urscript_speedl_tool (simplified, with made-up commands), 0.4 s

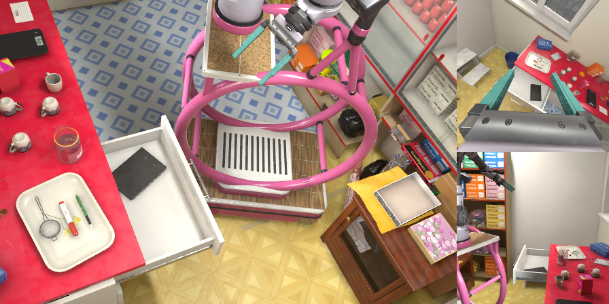R 191 795 766, -63 59 -51, -74 -24 63, 80. Camera 1442, 14 83 54, 99 -17 0

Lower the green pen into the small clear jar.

speedl(in_tool([-0.061, 0.045, 0.206, 0.33, -0.27, 0.17]), a=5)
rq_move(13)
